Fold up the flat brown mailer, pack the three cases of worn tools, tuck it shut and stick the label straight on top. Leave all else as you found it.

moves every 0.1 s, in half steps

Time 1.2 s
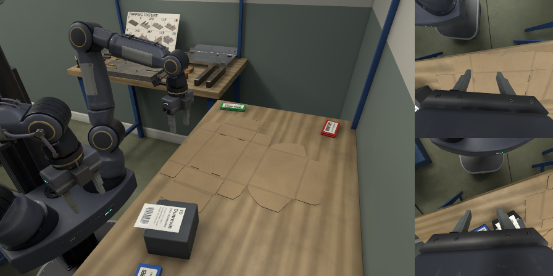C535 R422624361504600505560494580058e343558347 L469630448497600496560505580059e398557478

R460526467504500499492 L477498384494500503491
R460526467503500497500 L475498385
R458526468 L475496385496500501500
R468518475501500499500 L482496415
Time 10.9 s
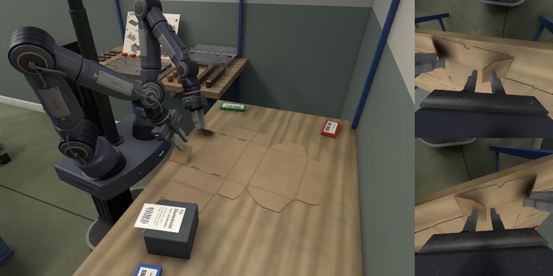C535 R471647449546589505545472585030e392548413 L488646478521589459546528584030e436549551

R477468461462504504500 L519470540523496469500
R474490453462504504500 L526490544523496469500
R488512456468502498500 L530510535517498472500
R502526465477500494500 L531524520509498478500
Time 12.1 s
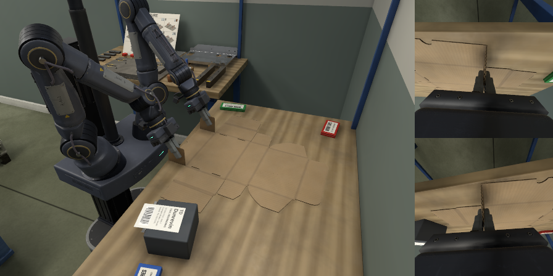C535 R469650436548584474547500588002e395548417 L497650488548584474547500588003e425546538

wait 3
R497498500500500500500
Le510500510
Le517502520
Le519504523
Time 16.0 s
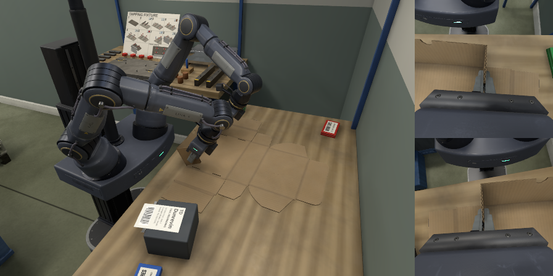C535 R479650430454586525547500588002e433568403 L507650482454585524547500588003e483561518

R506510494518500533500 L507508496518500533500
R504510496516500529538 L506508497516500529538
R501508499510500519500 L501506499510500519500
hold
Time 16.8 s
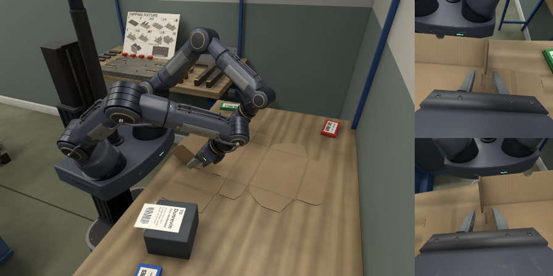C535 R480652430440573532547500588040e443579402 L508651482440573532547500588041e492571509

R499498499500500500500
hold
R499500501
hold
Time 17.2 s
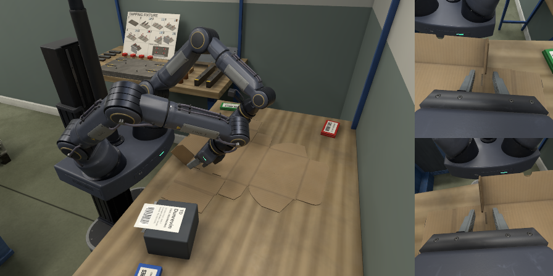C535 R480652430440573532547500588040e444579402 L508651482440573532547500588041e492571509

hold
hold
R529500467490502479503 L543500492488500481503
R559500432482502456505 L588500485474498461505
R571498421478502449500 L605500482467496454500
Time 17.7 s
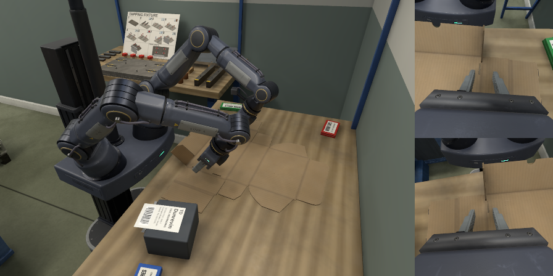C535 R487652422453584528548498588040e441576401 L518652480451584524547502588041e492569511

R571498421478502449508 L605500482467498454508
R571496421478502449500 L605498482468498453500
R569498422478502449500 L602498479470498454500
R559506435482502456500 L587506483474498461500
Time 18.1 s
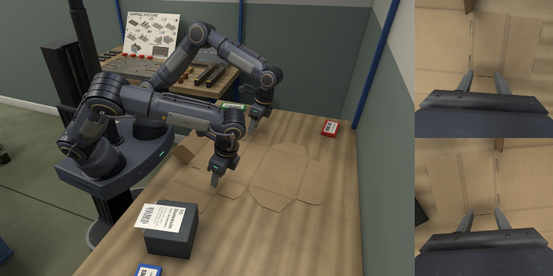C535 R503652405489598514548493588048e434571399 L541652476482598502547507588049e491567517

R545518451488502467500 L567518488479498470500
R523530475493502481500 L535530494488500484500
R506534492 L510534499494500494500
R499524499499500499500 L500522500
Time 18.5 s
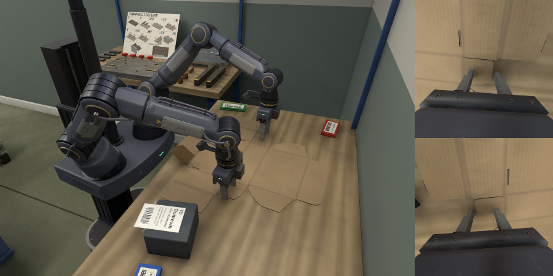C535 R510658399504600508547491588048e433572397 L550657474495600492547509588049e492568519

hold
hold
R506502506500504500500 L496502493500494500500
R511504512500510500500 L496504487500488500500
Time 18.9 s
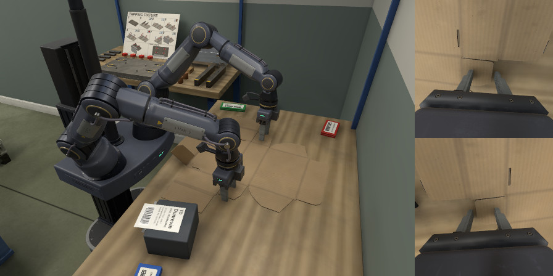C535 R510658399504600507548492587049e434572398 L550658474496600492546509589049e492569519

R512504513 L495504486
R508502514 L492504486
R504498510 L493500487499500501500
R501494507506500500500 L493494490499500504500
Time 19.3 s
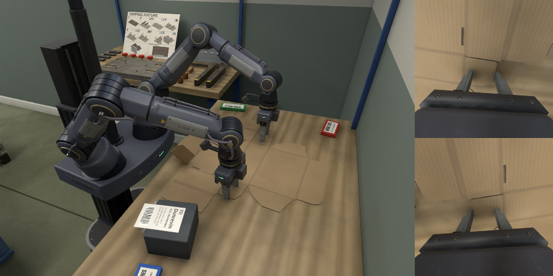C535 R511658400504600506551493586049e435573399 L550658473497600493542507590050e492569517

R503488509510500510500 L493488490503500514500
R501482510517498520500 L492482491508502526500
R504478513524494524500 L493478490509506533500
R503472517526492525500 L490472487505508534500
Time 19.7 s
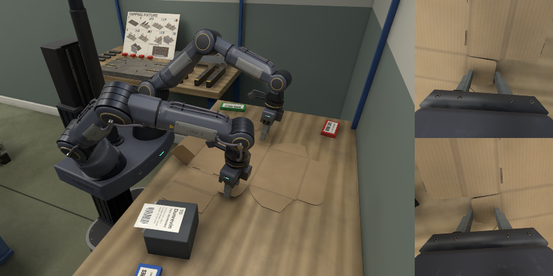C535 R512655400491598515551491586049e441579398 L550655472481598500543508590050e497575512

R504466521521490513500 L485468481498508524500
R508462528514490500500 L481464477493508513500
R512460538510494496500 L475460466491506505500
R519466546506498497490 L473466457494504503490
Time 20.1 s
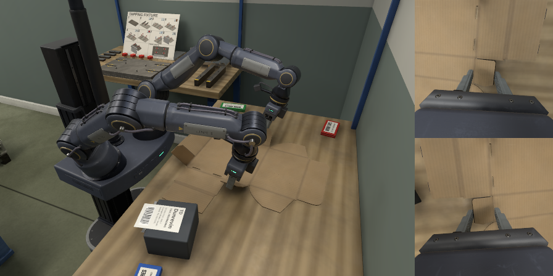C535 R513647404484596524546486587049e445582399 L548648468471596500546515588049e499578510

R520476541504500499500 L475476460496502501500
R519484543506500497481 L477484461494500503481
R518494541507500496500 L477492461493500504500
R518502539509500495500 L477502461491500505500
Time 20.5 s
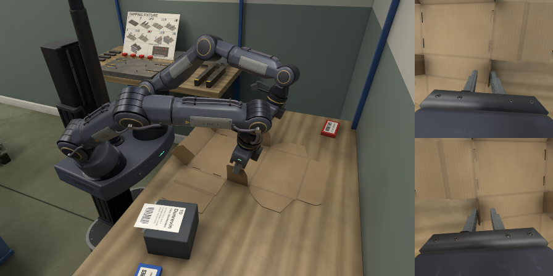C535 R518644413486595527546482587030e448583403 L543644460469595496547518587030e497577507

R519510540511500495500 L477512461490500507500
R518518539513500493500 L478518463487500507500
R515526533514500492500e506520483 L481526469484500507500
R511530523517500489500e500520475 L483530477483500508500
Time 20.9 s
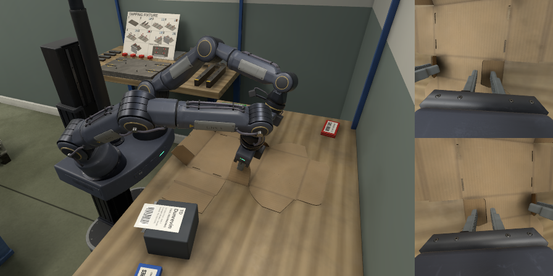C535 R522648421490593536545472585029e450586402 L539648452465593488545529584030e498578506

R507530516514500492500 L489532486487500507500
R503526511507500496500 L493526490493500504500
R501518507 L496516496
R500510503 L496508499
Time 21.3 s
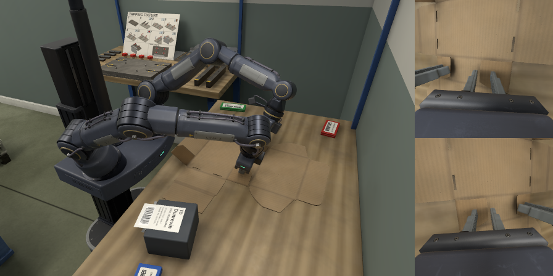C535 R524654423494590542544464583030e450588400 L537654449461590482544536582030e500581507

L497504500
R499502501
L497502500
hold
L497502500
R499498501 L497500500
R499482501 L497482500
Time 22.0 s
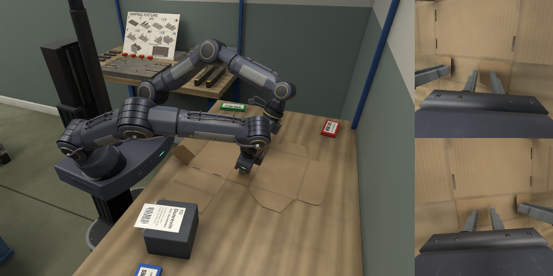C535 R524654423493590542544465583030e450589400 L537654449461590482544535582030e500581507

R497464500499500501500 L499464501503500500500
R489452488487500507500 L504452513513500493500
R482454473474500514500 L512454527524500485500
R475470460469500516500 L519468540530500482500
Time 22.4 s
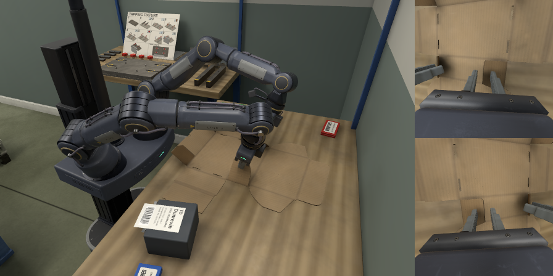C535 R522646421489594533545475586029e450586404 L539646452466594491546525585030e497578505

R473492454469500516500 L522490548531498484500
R472524463474500514500 L516512543526500486500
R472550477483500511500 L505528534519500490500
R476552484489500505500 L500530525511500495500
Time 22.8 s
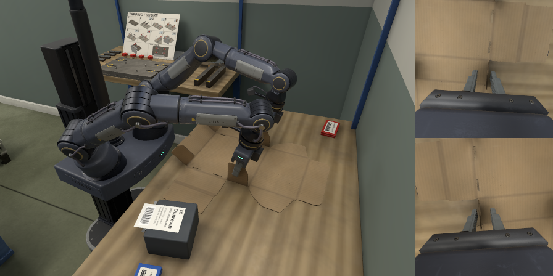C535 R517650413479596516547496588029e451585407 L542648461475597509547504588030e495576503

R485536490491500503500 L500520517507500496500
R490518496 L498510510
hold
hold
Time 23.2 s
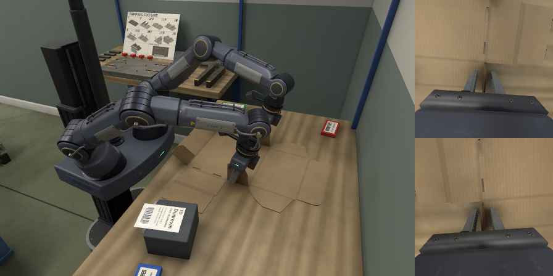C535 R515655411477597512547500588029e451584406 L542651463477597512547500588030e495576503

R497498500500500500470
hold
R499498501
hold
hold
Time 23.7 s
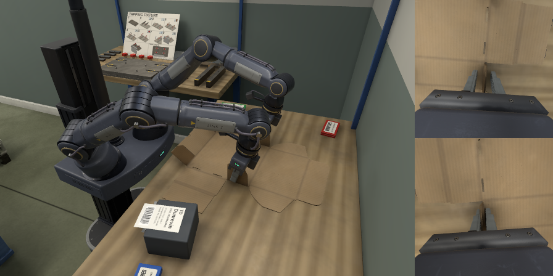C535 R515655411477597512547500588003e451584407 L542651463477597512547500588030e495576503

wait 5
L497498500
hold
hold
R496496501496500490500 L491496503
R494492503489500480500 L486494505
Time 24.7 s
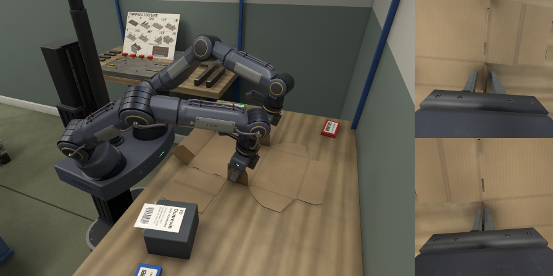C535 R515655412480597511547500588002e449583406 L542651463477597512547500588030e495575503

R494492503484500471500 L481492510500500497500
R494490503482500467500 L480494511500500497497
R491490503482500464500 L477494511
R491490503481498463500 L476498512499500499500
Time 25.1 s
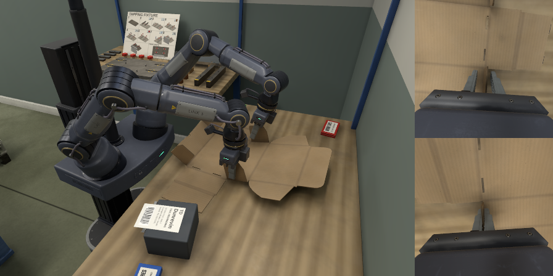C535 R513653412502600499547500588002e438570407 L538650465478597512547500588030e492571506

R491492505479498461500e443450510 L477500514
R491492505478500463500e449456516 L479500512
R491492503479500464500 L480502511
R493494504481500466500 L480502511499500499500
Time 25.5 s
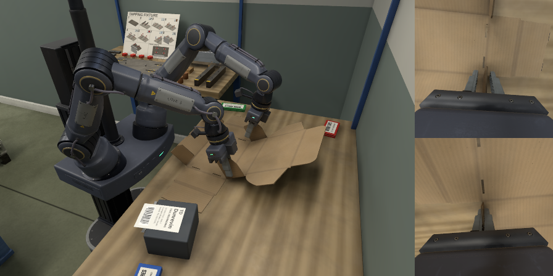C535 R512652413529594484547500588002e426560410 L533650468479597511547500588027e489567509

R491496505482500470500 L483504508
R491496505486498474500 L486504505500500500497
R494496503493498484500 L490502504500500500500
R497498500497500494500
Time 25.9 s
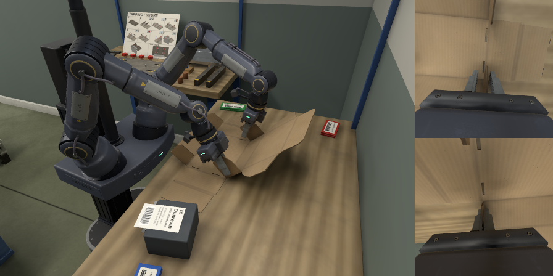C535 R510651414545586477547500588002e421555416 L531651469479597511547500588027e487566511

hold
L500498500
hold
hold
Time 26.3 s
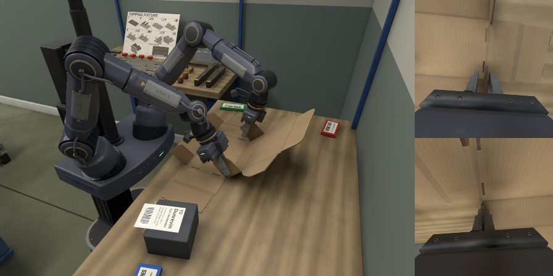C535 R510651414545586476547500588002e421555416 L531651469479597511547500588024e487566511

R500498500
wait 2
L499498501501500501496
L499498501503500503476
hold
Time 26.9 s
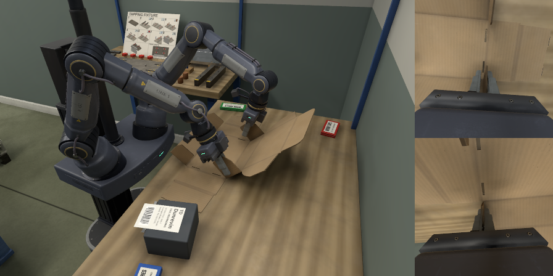C535 R510651414545586476547500588002e421555417 L531651469478597512547500588006e488566511

hold
hold
R500498500499500499533
hold
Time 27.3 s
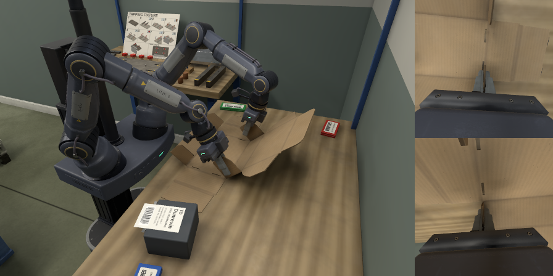C535 R510651414545586476547500588002e421555417 L531651470478597512547500588003e488566511

hold
hold
hold
hold
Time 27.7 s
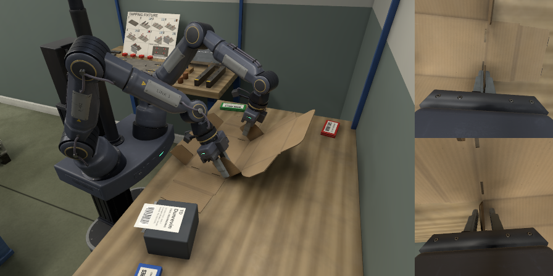C535 R511651414545586476547500588033e421555417 L531651469477597512547500588003e488566510

hold
hold
R491494503
R463472519500500497500
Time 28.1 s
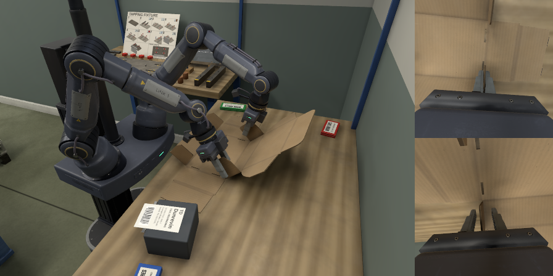C535 R509650414545586476547500588035e421555417 L531651469477597512547500588003e488566510

R433452537497500494500
R419452545495500491500 L496500501495500491500
R417470544493500487500 L494502503489500483500
R421494542490500484500 L493504504488500476500
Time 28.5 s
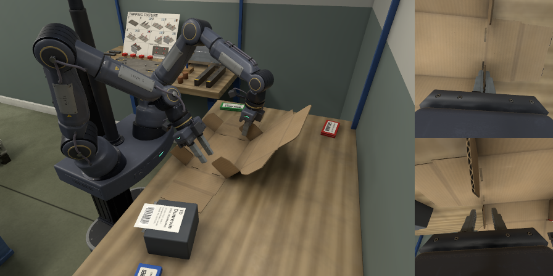C535 R492642424553580472547500588035e403548420 L530651470485599508547500588003e486564513

R429514538489500480500 L491504503488500476500
R430526537488500479500 L494506503489500477500
R436526534489500480500 L496506501489500480500
R461516521493502487500 L497502503
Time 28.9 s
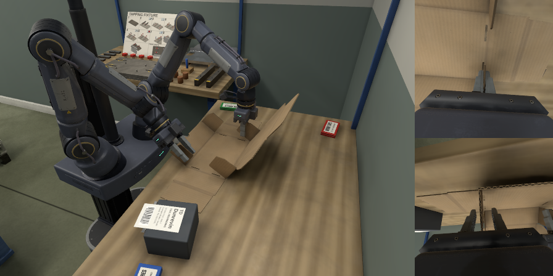C535 R478647431564569466546501589035e397546425 L529653470500600500547500588003e480558519

L499500501497500494500
R500500500501500499500
R499500499500500500465 L499498499
R497500500500500500500
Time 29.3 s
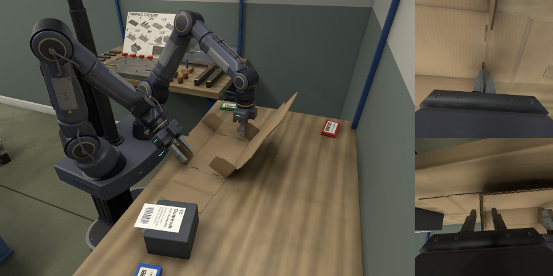C535 R477647431565568465547500588035e398546426 L529653470501600500547500588003e479558519

hold
hold
hold
hold
